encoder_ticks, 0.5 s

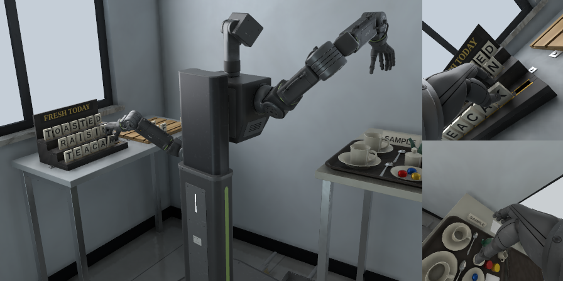R joints 33 131 -11 104 129 -69 3, 360 -439 419, 0 0 -100, 100 0 0, 81, tips 13 -10 103, 18 89 104, 3 90 105, -11 90 102, -24 88 86. L joints 1 7 128 121 23 -68 -29, -129 626 52, -13 44 -89, 13 -88 -46, 6, tips 12 -29 104, 19 -47 105, 6 -47 105, -8 -35 48, -18 -34 43. Torso joints 677. Base. Camera -1222 -1163 713, 67 67 -32, 70 -71 -3
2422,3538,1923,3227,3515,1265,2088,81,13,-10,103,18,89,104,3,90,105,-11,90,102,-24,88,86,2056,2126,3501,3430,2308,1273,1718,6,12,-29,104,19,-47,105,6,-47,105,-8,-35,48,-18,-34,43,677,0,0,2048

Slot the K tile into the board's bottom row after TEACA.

2421,3539,1924,3226,3516,1264,2088,81,13,-10,103,18,89,104,3,90,105,-11,90,102,-24,88,86,2043,2146,3524,3395,2345,1248,1723,0,15,-44,98,18,-38,102,5,-41,102,-8,-35,47,-18,-34,43,677,0,0,2048
